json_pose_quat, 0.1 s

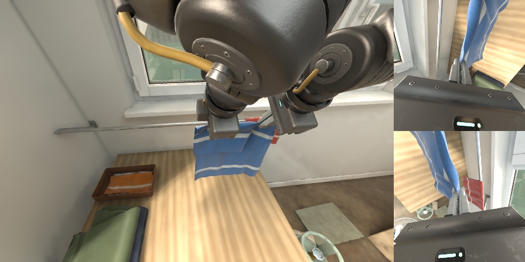R 437 -162 535, 54 8 -84, 83 12 54, 3. L 415 -21 535, 54 8 -84, -83 -12 -54, 2. Base. Head 3 39. Camera 136 4 745, 78 4 -63, 5 -100 0
{"right": {"position": [0.437, -0.162, 0.535], "rotation": [0.186, 0.627, 0.726, 0.213], "gripper": 0.003}, "left": {"position": [0.415, -0.021, 0.535], "rotation": [0.217, -0.725, 0.628, -0.184], "gripper": 0.002}, "base": [0.000, 0.000, 0.000], "head": [0.051, 0.680]}

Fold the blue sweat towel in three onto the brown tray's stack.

{"right": {"gripper": 0.006}, "left": {"gripper": 0.004}}
